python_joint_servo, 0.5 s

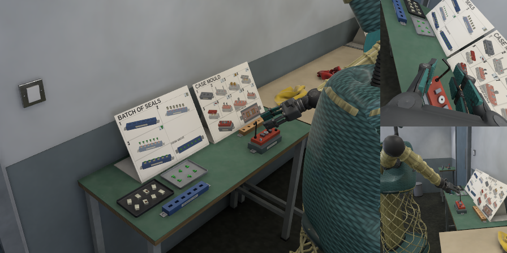R joints 116 51 35 130 -27 14 94, 633 -86 166, 44 73 -52, 90 -31 31, 40. Torso joints 706. Base. Camera -655 904 1058, 78 -37 -50, -43 -90 0
arm.servo_j([2.028, 0.882, 0.604, 2.265, -0.469, 0.239, 1.647])
arm.gripper.move(0.040)
torso.move(0.706)
base.move(0.000, 0.000, 0.000)

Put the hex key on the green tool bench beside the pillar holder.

arm.servo_j([1.658, 0.987, 0.801, 2.253, -0.904, 0.587, 2.053])
arm.gripper.move(0.037)
torso.move(0.712)
